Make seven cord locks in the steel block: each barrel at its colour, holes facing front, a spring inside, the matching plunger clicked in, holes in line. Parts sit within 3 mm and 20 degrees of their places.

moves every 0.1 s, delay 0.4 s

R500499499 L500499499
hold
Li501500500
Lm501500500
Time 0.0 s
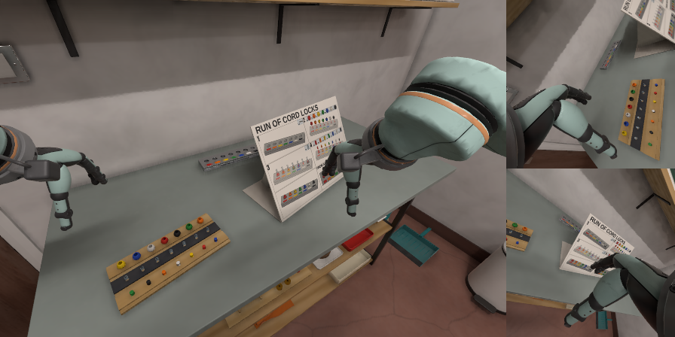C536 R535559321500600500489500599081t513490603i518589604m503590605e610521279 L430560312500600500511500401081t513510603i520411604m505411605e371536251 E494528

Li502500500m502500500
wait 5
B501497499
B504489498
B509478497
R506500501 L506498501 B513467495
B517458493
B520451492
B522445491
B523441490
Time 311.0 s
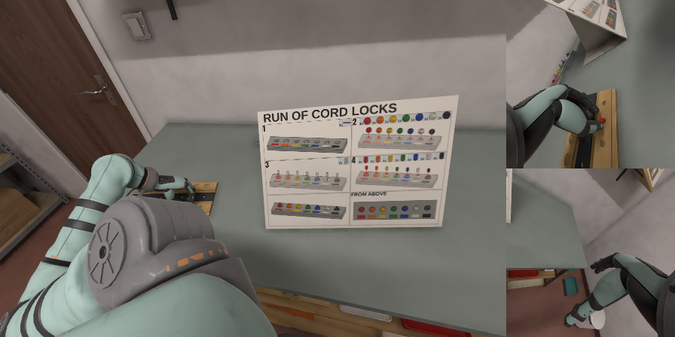C543 R601556231499600499588501547081t513490603i518589604m503590605e592520146 L432615348500600500417500445012t512473605i520449605m505448605e401589268 E562539

L499503499
L499507499
L499508499
L499507499501501501500
L500504499
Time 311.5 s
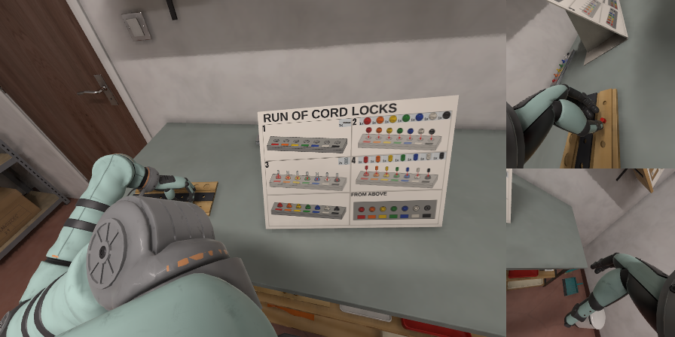C543 R601556231499600499588501547081t513490603i518589604m503590605e592520146 L432616348500600500417500445012t512473605i520449605m505448605e401589268 E562539

L500500499500500500500
hold
hold
Lt501496499i500502500m500503500
Lt501494499i500504500m500505500
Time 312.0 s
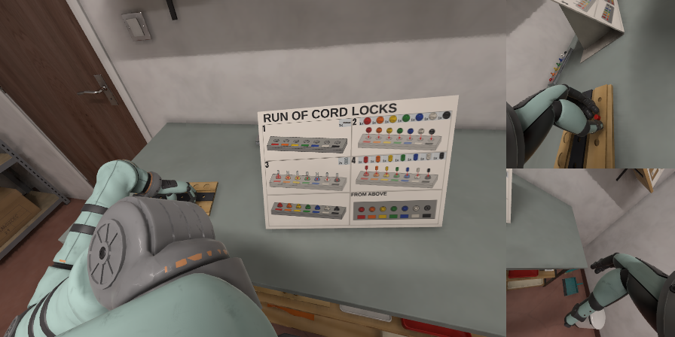C543 R601556231499600499588501547081t513490603i518589604m503590605e592520146 L432620348500600501416500445013t512473605i520449605m505448605e403591268 E562539

Lt500494500m500505500
Li500504500m500505500
Li500504500m500505500
Li499500500m500501499
Lt500498499m500500499
hold
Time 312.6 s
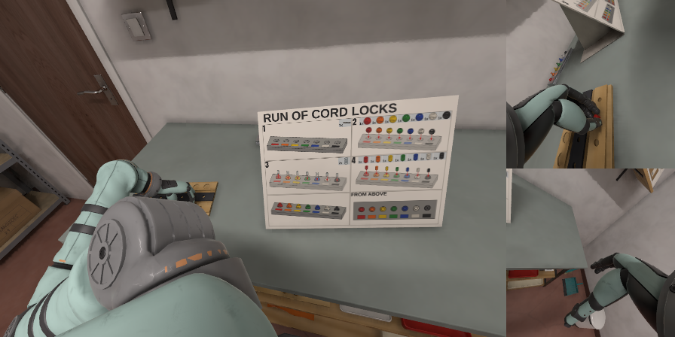C543 R601556231499600499588501547081t513490603i518589604m503590605e592520146 L432620348500600500416500445003t513468605i520452605m505453606e403591268 E562539

hold
L499497500
L499495500
L500491499
L501486500
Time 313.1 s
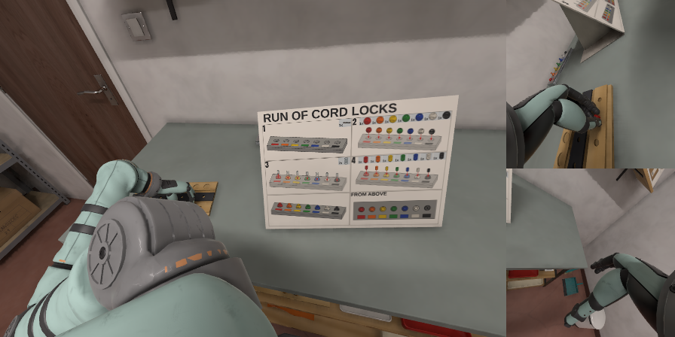C543 R601556231499600499588501547081t513490603i518589604m503590605e592520146 L432620348500600500416500445003t513468605i520452605m506453605e403591268 E562539

L504480505500499500500
L509476512500498500500e492489518
L517480524500497500500e495495530
L524487534500496500500t500499500
L529494539500496500500
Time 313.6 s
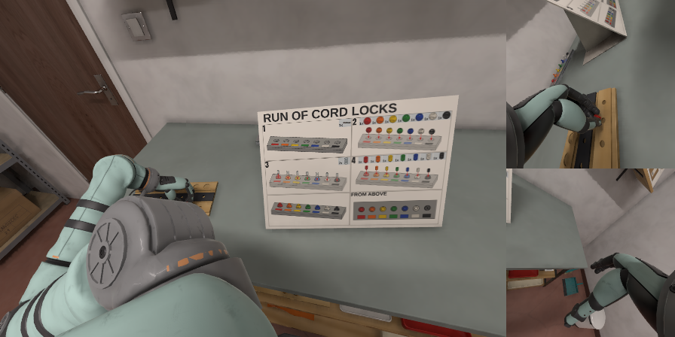C543 R601556231500600499588501547081t513490603i518589604m503590605e592520146 L433614349500600500417500445003t513468604i520452605m506453605e400587270 E562539

L530497539501496499500
L530498539501496499500e513505545
L530498539501496500500e517505545
L530498540501496500500e519502544
L530498540501496500500e521500542
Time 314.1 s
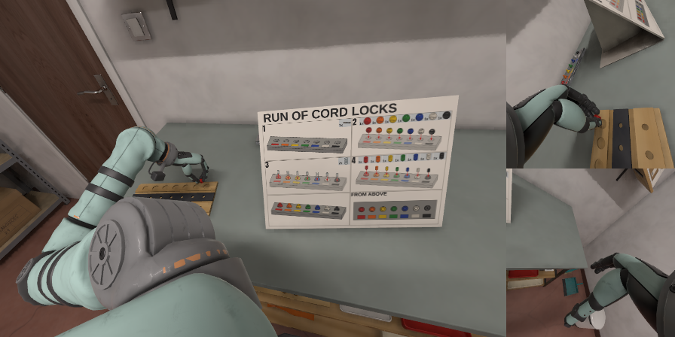C543 R601556231500600499588501547081t513490603i518589604m503590605e592520146 L446608367500600499421500439003t513468605i520452605m506453605e400585291 E562539

L530498539501496500500e523499540
L530498539502496500500e525498539
L530498539502496500500e528498537
L531498539501495500500
L530498539501495500500
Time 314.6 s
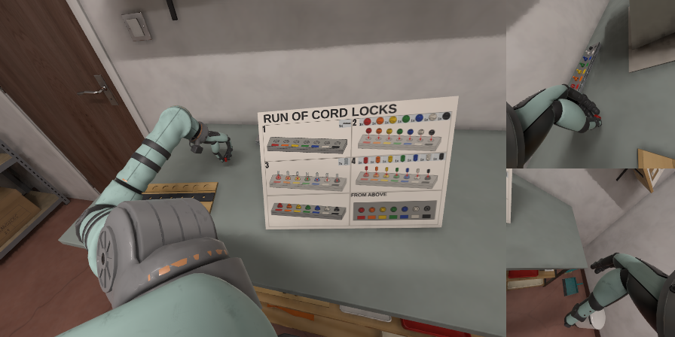C543 R601557231500600499588501547081t513490603i518589604m503590605e592520146 L463608390500600499425499434003t513468605i520452605m506453605e410585316 E562539

L529499539501496500500
L530498539502496500500
L529498537502496500500
L525498532502496500500
L521499526502496500500
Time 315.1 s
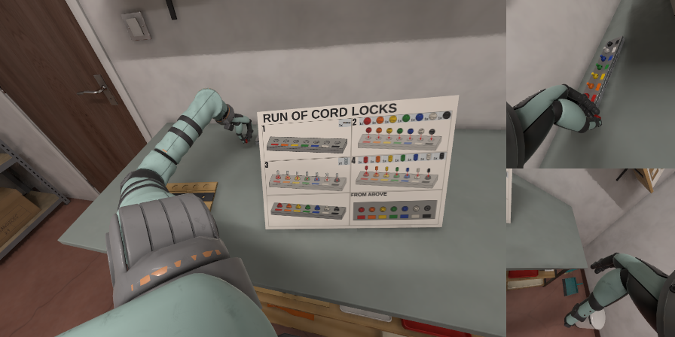C543 R600556230500600499588501547081t513490603i518589604m503590605e592520145 L477608410500600499430499429003t513468605i520452605m506453605e423582332 E562539

L514502517501497500500
L507504508501498499500
L502503502
L500500499501499500500
hold
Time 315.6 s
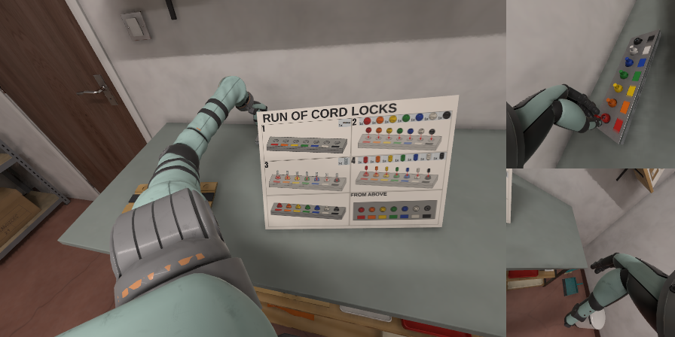C543 R600556230500600499588501547081t513490603i518589604m503590605e591520145 L491609428499600499436499423003t513468605i520452605m506453605e444577347 E562539

hold
hold
hold
L500503498
L500508497
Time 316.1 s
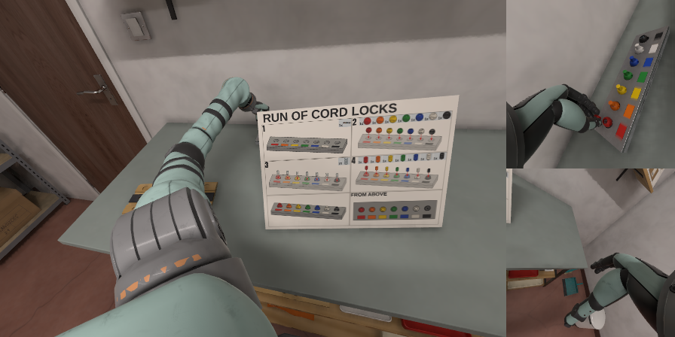C543 R600556230500600499588501547081t513490603i518589604m503590605e592520145 L492610429500600500437500422003t513468605i520452605m506453605e446577347 E562539

L500509498
L500507499
L499503499
L499500498
L499498497
L498498497
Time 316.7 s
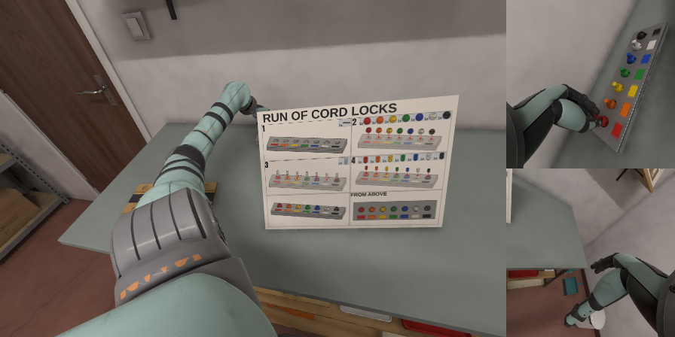C543 R600556230500600499588501547081t513490603i518589604m503590605e592520145 L492614429500600500437500422003t513468605i520452605m506453605e446579346 E562539

hold
hold
L500498498
hold
hold
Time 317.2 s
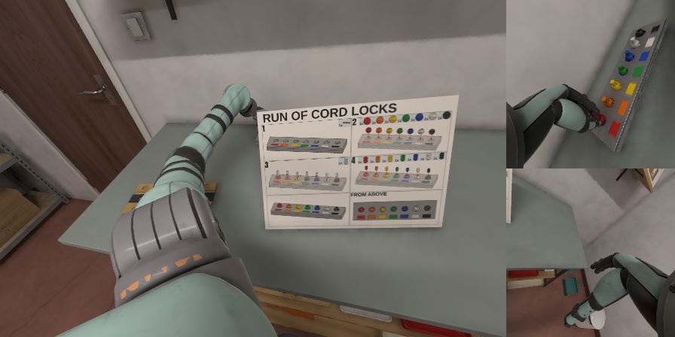C543 R600556230499600499588501547081t513490603i518589604m503590605e591520145 L491615429500600500437500422003t513468605i520452605m506454605e445580346 E562539

hold
Lt500499500
Lt500501500i500499500m500499500
Lt500502500i500498500m500498500
Lt500503500i500497500m500497500
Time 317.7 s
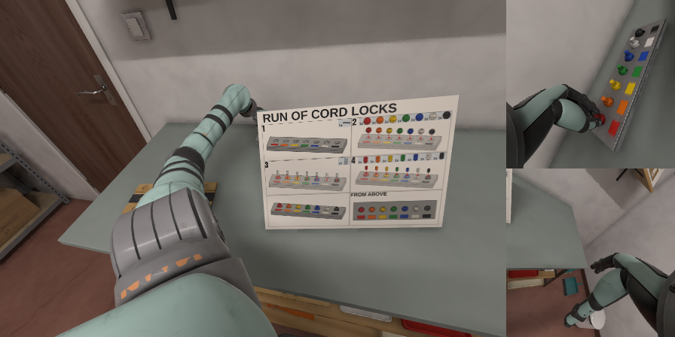C543 R600556230499600499588501547081t513490603i518589604m503590605e591520145 L491615428500600500437500422003t513468605i520452605m506454605e445580346 E562539

Lt500503500i500497500m500496500
Lt500504500
Li500499500
Lt500501500m500499500
hold
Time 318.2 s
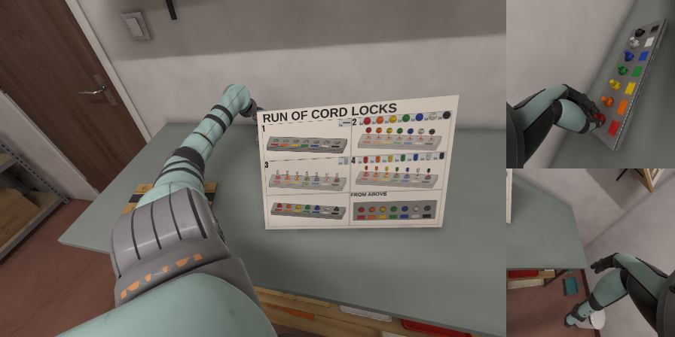C543 R600556230499600499588501547081t513490603i518589604m503590605e592520145 L491615428500600500437500422007t512470605i520450605m506452605e445580346 E562539

L499495499
L499489498
L494484494e494498499
L484483486500497500500e481500492
L472487477500494500500
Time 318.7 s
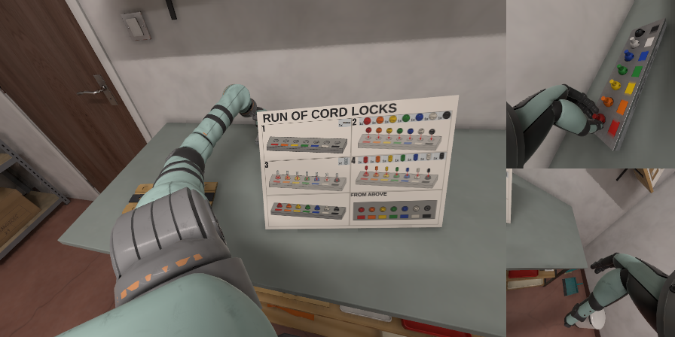C543 R600556230499600499588501547081t513490603i518589604m503590605e591520145 L491614428500600500437500422012t512473605i520448605m506449605e445579346 E562539

L463492469500492499500
L459496465499491500500
L458498465499491500500
L458499465499491500500e465508466
L457499465499491500500e468508464
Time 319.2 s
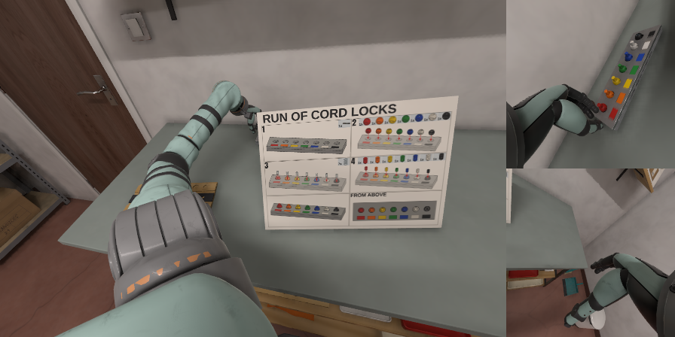C543 R600557230499600499588501547081t513490603i518589604m503590605e591520145 L483609421500600501442501419012t512473605i520448605m506449605e436579342 E562539

L457499465499491500500e470505462
L457499465499491500500e472502461
L457499464499491500500e475501459
L457499464499491500500e478501457
L457499465499490500500e481499457
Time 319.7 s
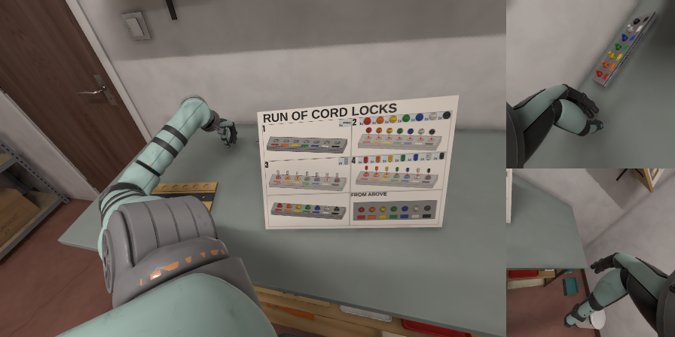C543 R600556230499600499588501547081t513490603i518589604m503590605e592520145 L460608402500600501457501410012t512473605i520448605m506449605e414583323 E562539

L457499465499490500500e484498456
L457499465499491500500e488499455
L456499465499491501500e491498455
L457499465499491501500e494498455
L457499464500491500500
